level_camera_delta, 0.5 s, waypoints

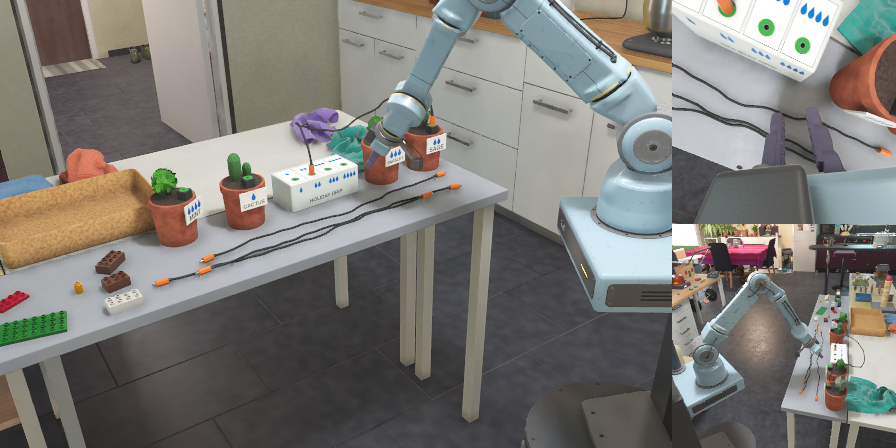R 56 616 1489, -43 83 36, 36 -21 91, 22. Base. Camera 1484, -2 46 89, 100 4 0

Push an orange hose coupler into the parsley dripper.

R607506528485473440500 B500500500
